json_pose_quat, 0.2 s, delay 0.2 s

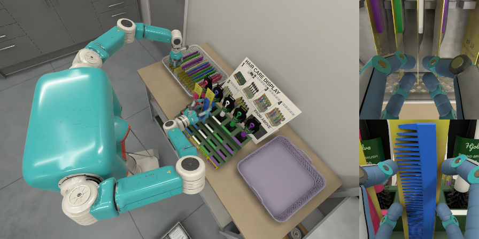R 536 68 224, 90 43 -5, 27 -65 -71, 63, tips 0 -38 122, 38 0 123, 0 38 122, -38 0 122. L 494 539 64, 1 -1 -100, 91 -42 1, 15, tips 0 14 123, 15 0 123, 0 -15 123, -15 0 123. Base. Camera 276 -353 981, 14 44 -89, 97 -23 4
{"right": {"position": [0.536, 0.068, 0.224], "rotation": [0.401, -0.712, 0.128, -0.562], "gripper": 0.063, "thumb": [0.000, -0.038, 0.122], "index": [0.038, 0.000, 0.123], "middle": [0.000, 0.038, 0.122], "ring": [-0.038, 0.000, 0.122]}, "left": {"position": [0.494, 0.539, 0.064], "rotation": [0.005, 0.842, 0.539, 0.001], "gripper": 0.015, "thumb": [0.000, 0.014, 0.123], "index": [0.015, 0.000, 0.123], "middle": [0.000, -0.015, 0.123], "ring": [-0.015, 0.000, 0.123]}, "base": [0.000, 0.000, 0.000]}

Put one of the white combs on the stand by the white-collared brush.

{"right": {"position": [0.537, 0.068, 0.215], "gripper": 0.048, "thumb": [0.000, -0.015, 0.115], "index": [0.006, 0.000, 0.110], "middle": [0.001, 0.006, 0.110], "ring": [-0.007, 0.000, 0.111]}, "left": {"position": [0.491, 0.538, 0.056], "gripper": 0.016, "thumb": [0.000, 0.015, 0.123]}}
